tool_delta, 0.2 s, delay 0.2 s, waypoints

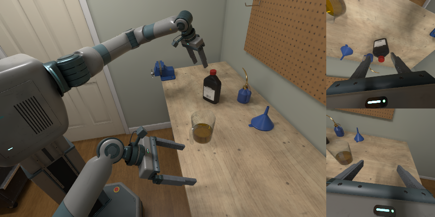R 24 513 340, 84 53 13, 16 0 -99, 128. L 168 414 913, 35 92 19, -53 3 84, 76. Camera 718, -7 62 78, 99 11 0

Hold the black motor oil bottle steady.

R500500501501500499500 L503500499500499499500
